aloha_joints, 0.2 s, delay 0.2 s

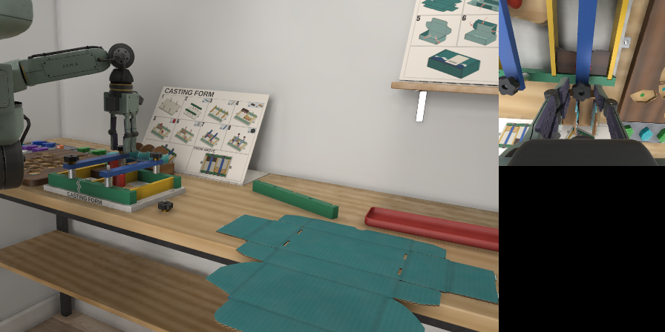R joints -68 106 71 105 -111 -104 134, 665 96 957, 0 0 -100, -6 100 0, 42. Torso joints 576. Base. Camera -202 -747 1173, 87 44 -22, 46 -89 6
[-1.182, 1.848, 1.232, 1.827, -1.938, -1.814, 2.347, 0.35, 0.576, 0.000, 0.000, 0.000]

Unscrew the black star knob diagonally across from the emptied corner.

[-1.189, 1.867, 1.247, 1.828, -1.952, -1.793, 2.181, 0.02, 0.577, 0.000, 0.000, 0.000]
